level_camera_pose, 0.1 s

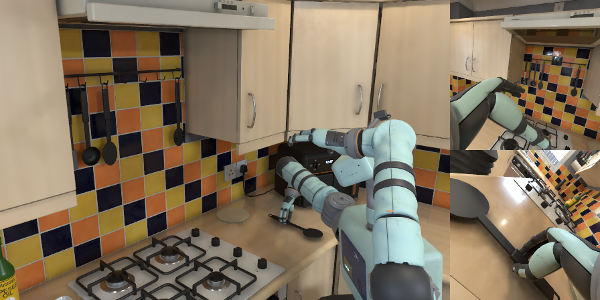R 283 776 1610, 1 100 -4, -67 -3 -74, 17, tips 12 25 104, 17 55 105, 4 55 104. L 207 230 888, -18 49 85, 96 29 4, 81, tips 13 10 103, 18 -89 104, 3 -89 105. Camera 1707, 0 26 96, 100 0 0
R571694653501600496433497426017t500500500i500500500m500500500 L552557472482549585596529504081t500500500i500500500m500500500

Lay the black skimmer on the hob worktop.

R571695653501600496433497426002t501514495i500490497m500497499
